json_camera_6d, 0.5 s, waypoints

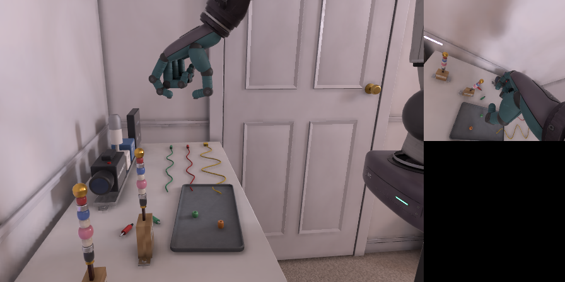R -54 -75 534, -1 96 29, -98 -6 19, 22, tips 17 21 107, 17 73 108, 7 44 74, -10 40 66, -21 39 59. Base. Camera 401, 0 -96 -28
{"arm": {"position": [-0.054, -0.075, 0.534], "rotation": [-0.205, 0.280, -0.938, -0.979, -0.064, 0.195], "gripper": 0.022, "thumb": [0.017, 0.021, 0.107], "index": [0.017, 0.073, 0.108], "middle": [0.007, 0.044, 0.074], "ring": [-0.010, 0.040, 0.066], "little": [-0.021, 0.039, 0.059]}, "base": [0.000, 0.000, 0.000]}

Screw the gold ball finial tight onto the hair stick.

{"arm": {"position": [-0.019, -0.087, 0.533], "rotation": [0.056, 0.286, -0.957, -0.998, 0.010, -0.055], "gripper": 0.022, "thumb": [0.017, 0.021, 0.107], "index": [0.017, 0.073, 0.108], "middle": [0.007, 0.044, 0.074], "ring": [-0.010, 0.041, 0.066], "little": [-0.021, 0.039, 0.060]}, "base": [0.000, 0.000, 0.000]}
